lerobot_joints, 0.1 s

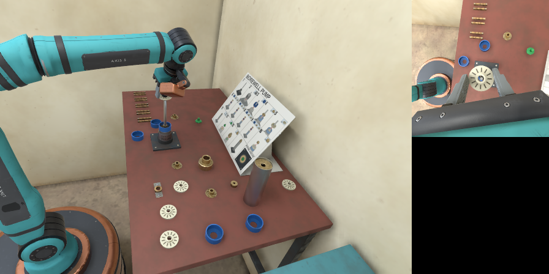R joints -29 -6 94 26 95 85, 471 335 237, -25 36 -90, 82 57 0, 50. Camera 559 -475 624, 9 81 -58, 99 -4 11
{"j1.pos": -28.7, "j2.pos": -6.0, "j3.pos": 94.1, "j4.pos": 25.9, "j5.pos": 94.5, "j6.pos": 85.2, "grip.pos": 45}

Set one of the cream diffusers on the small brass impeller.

{"j1.pos": -28.7, "j2.pos": -6.2, "j3.pos": 96.0, "j4.pos": 25.8, "j5.pos": 93.0, "j6.pos": 84.4, "grip.pos": 42}
